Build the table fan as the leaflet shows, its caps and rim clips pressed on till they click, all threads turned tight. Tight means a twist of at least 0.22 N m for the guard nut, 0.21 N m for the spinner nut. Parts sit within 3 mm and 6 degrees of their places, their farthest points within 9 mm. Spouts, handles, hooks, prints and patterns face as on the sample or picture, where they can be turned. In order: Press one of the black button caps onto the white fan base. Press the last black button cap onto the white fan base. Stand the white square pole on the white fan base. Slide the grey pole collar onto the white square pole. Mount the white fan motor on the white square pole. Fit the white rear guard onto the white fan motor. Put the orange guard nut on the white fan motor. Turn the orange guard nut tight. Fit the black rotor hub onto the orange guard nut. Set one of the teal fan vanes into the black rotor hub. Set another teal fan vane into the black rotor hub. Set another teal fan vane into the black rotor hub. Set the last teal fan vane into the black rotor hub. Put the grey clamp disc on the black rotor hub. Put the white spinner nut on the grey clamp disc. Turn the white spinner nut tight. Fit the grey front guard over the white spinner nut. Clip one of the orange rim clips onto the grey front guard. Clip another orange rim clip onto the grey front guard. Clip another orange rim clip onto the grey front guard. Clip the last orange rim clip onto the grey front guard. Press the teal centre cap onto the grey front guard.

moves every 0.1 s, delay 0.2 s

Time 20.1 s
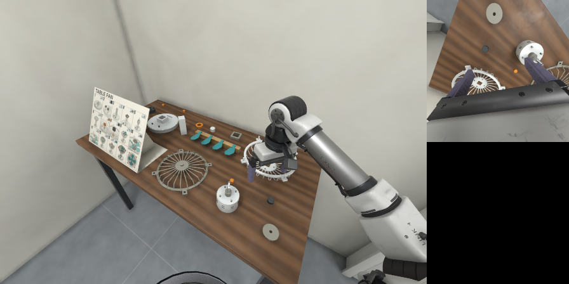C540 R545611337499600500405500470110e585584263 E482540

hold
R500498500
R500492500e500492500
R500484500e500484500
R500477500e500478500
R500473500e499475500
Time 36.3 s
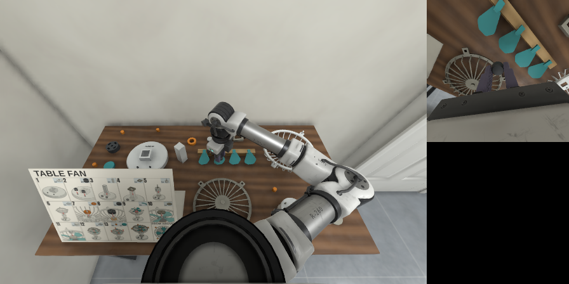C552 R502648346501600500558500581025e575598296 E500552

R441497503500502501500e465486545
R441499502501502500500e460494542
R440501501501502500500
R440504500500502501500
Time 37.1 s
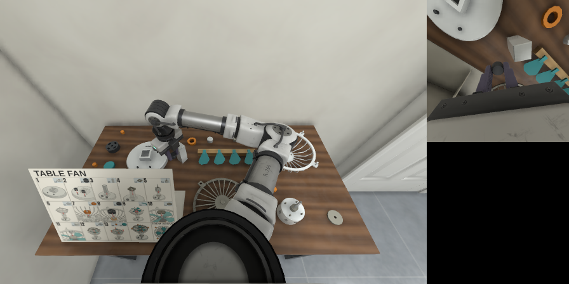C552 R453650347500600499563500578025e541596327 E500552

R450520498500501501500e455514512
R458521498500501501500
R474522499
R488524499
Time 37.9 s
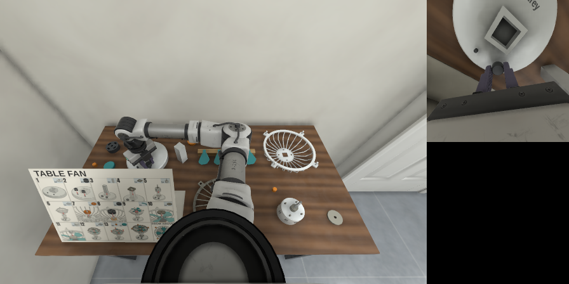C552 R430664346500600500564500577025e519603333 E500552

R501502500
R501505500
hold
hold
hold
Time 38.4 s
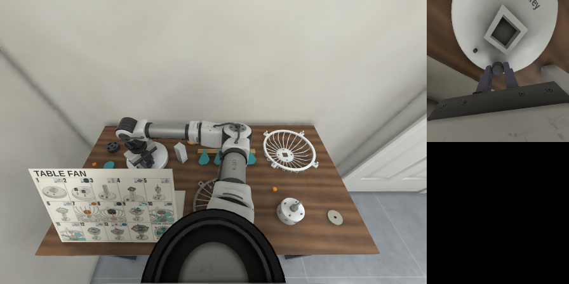C552 R430666346500600500564500577025e519604333 E500552

hold
R499500499
R499501499
R500503499
R500504500
R500505500
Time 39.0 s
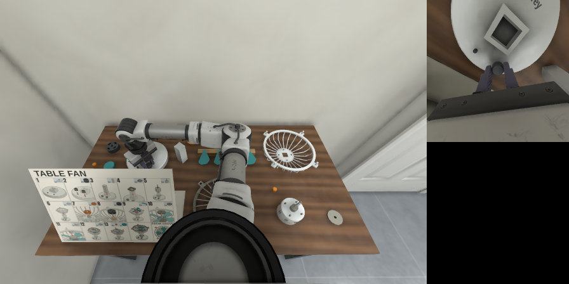C552 R430666345500600500564500577025e519604333 E500552

R500505500
R500505500
R500506500
R500506500
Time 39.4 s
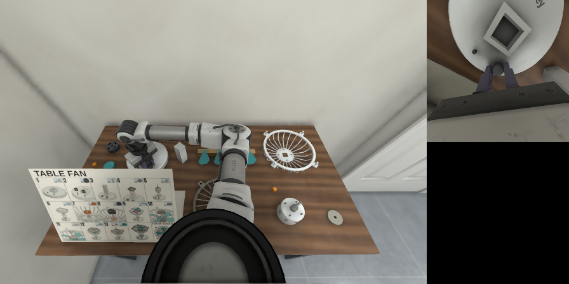C552 R430668345500600500564500577025e519605333 E500552

R500508500
R500511500500500500500
R500513500
R500516500
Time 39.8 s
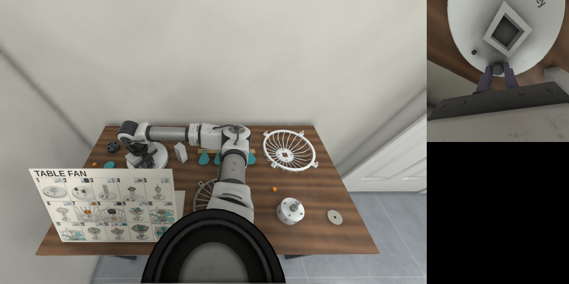C552 R430669346500600500564500577025e518605333 E500552

R500517500
R499502501
R500501500
hold
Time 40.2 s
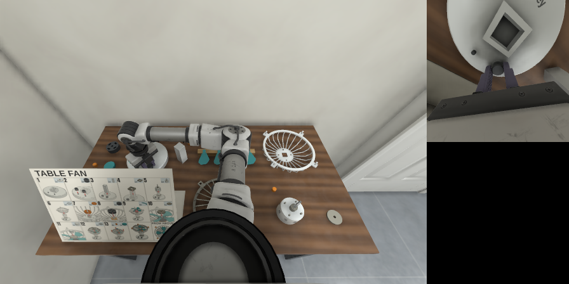C552 R429669346500600501564500577025e518605333 E500552

hold
hold
hold
R499501500500500500511
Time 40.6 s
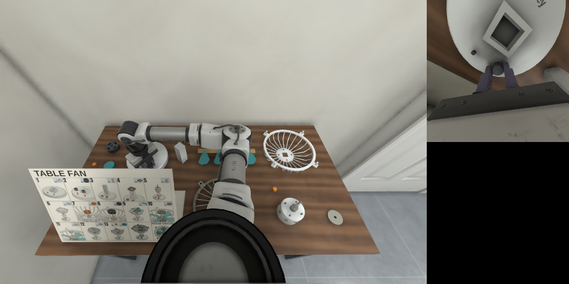C552 R430669345500600500564500577025e519605333 E500552

hold
hold
R500501500
hold
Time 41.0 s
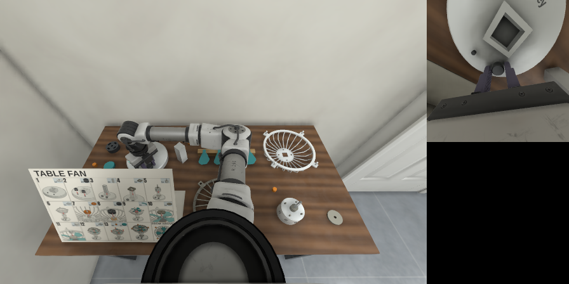C552 R430669345500600500564500577036e519605332 E500552

hold
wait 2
Re500483505
Re497464510
Re494453512
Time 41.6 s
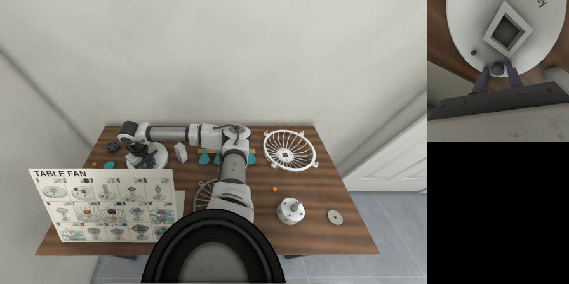C552 R430669345500600500564500577036e519603333 E500552

Re491452510
Re490455507
Re487455505
Re483456503
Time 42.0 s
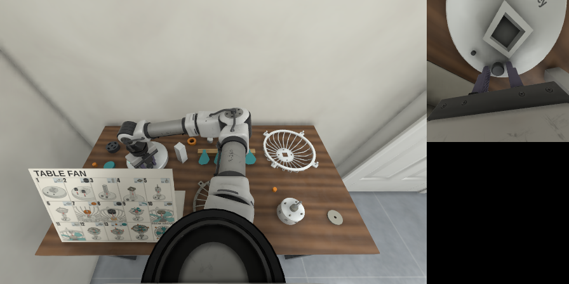C552 R430669345500600500564500577036e515584337 E500552

R500500500500501500500e481458501
Re481458498
R500500500e478461496
Re476461494
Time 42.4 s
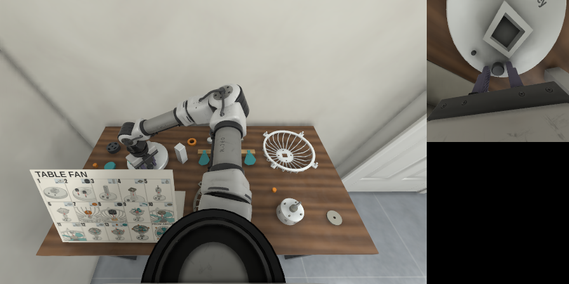C552 R430670345500600500564500577036e508566338 E500552

Re476467494
Re485479495
hold
R500500500
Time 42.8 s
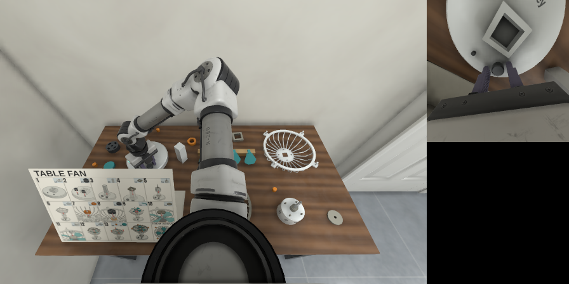C552 R430669345500600500564500577036e499553335 E500552

hold
hold
R500488500500500500508e511502501
R499477499e519504501
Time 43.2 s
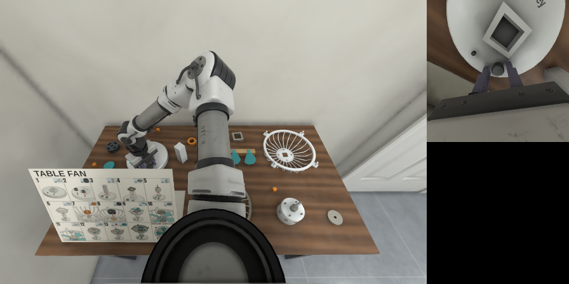C552 R430669345500600500564500577036e499553335 E500552

R492472500500498500500e515505501
R481477499500496500500e498504501
R465481500500493500500
R452485500500490500500
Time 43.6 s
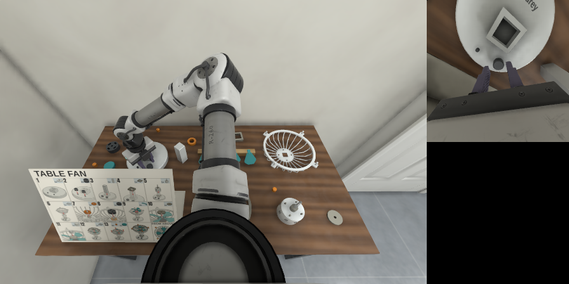C552 R427660346500600500563500578043e503554336 E500552

R444487501500488500500
R442488501500487500500
R442488500500488501500
R445489500500489501500
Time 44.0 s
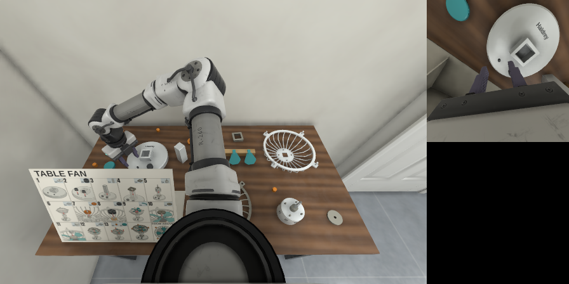C552 R408654346500600500551500586044e487558335 E500552

R454492500500492500500
R466495501500496500500
R482498501
hold
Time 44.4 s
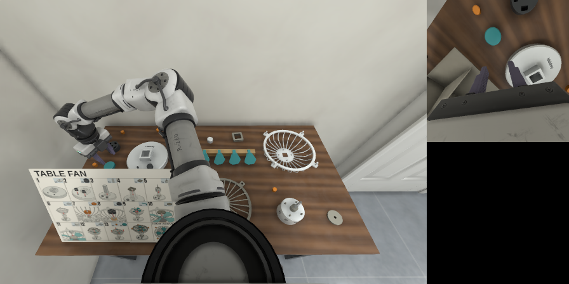C552 R388651346501600500539500592044e471563332 E500552

hold
R500500500
R500498500
R501486501
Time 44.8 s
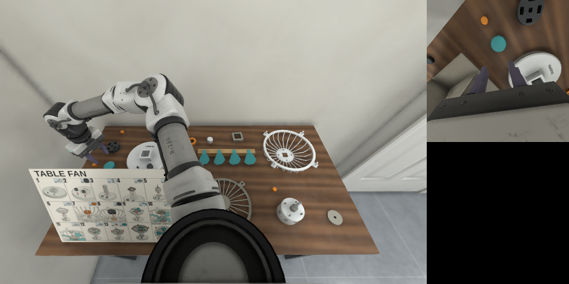C552 R385650346500600500539500592044e469563332 E500552

R503472502
R505456503
R506447503
R506441504
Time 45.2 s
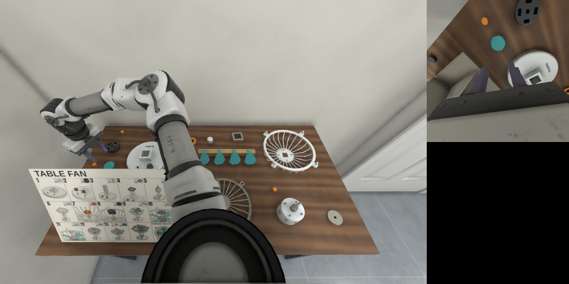C552 R386643347500600500539500592044e472558331 E500552

R507440504500499500500
R507440503e510479496
R506443503e508488498
R505453503e505496500
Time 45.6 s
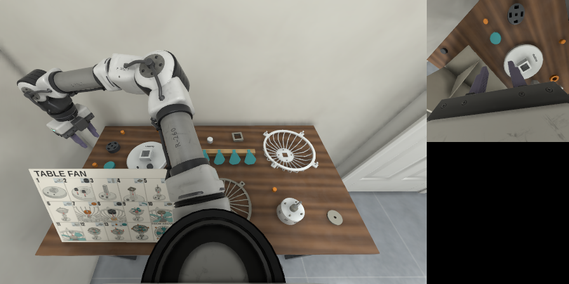C552 R388619348500600500538500592044e476547330 E500552

R504466503e502498500
R502482502e500497499
hold
hold
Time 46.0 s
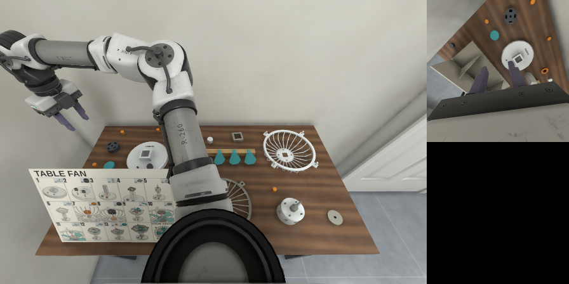C552 R390601350499600500538500592044e478545329 E500552

hold
hold
R500500500
B496503500
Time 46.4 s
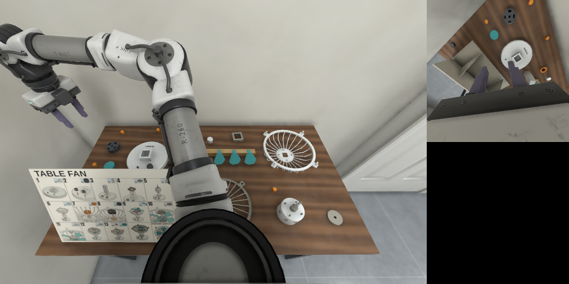C552 R390600350500600500538500592044e478545329 E500552

B489509500
B481516500
B473522500
B466528500
B459533500
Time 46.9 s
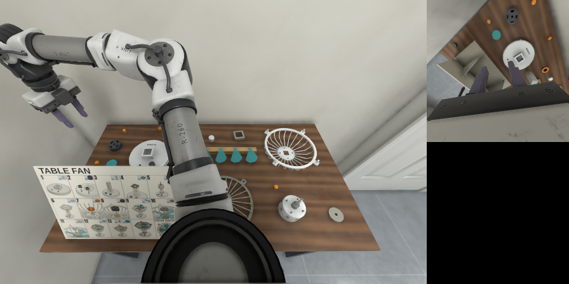C552 R390600350500600500538500592044e476545327 E500552

B454538500
B451541500
B449543500
B447543500
